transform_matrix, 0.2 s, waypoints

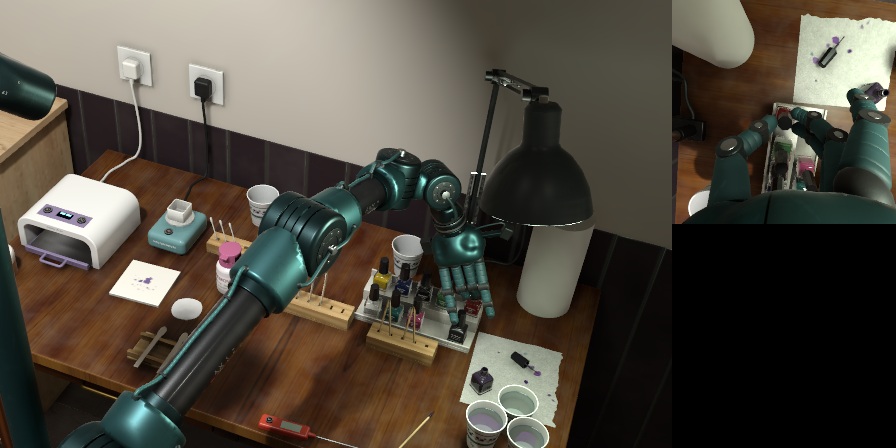R 788 279 102, 35 -24 -91, -58 -82 0, 16, tips 0 -18 144, 35 78 145, 12 16 146, -12 17 146, -35 83 143. Camera -64 -776 1299, 35 69 -63, 91 -41 6
matrix: 0.739 -0.578 0.346 0.788 -0.523 -0.816 -0.245 0.279 0.424 0.000 -0.906 0.102; gripper: 0.016; thumb: 0.000 -0.018 0.144; index: 0.035 0.078 0.145; middle: 0.012 0.016 0.146; ring: -0.012 0.017 0.146; little: -0.035 0.083 0.143

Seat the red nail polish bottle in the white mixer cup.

matrix: 0.791 -0.487 0.370 0.788 -0.441 -0.873 -0.207 0.279 0.424 0.000 -0.906 0.105; gripper: 0.018; thumb: 0.000 -0.019 0.143; index: 0.035 0.082 0.143; middle: 0.012 0.017 0.146; ring: -0.012 0.018 0.146; little: -0.035 0.087 0.141
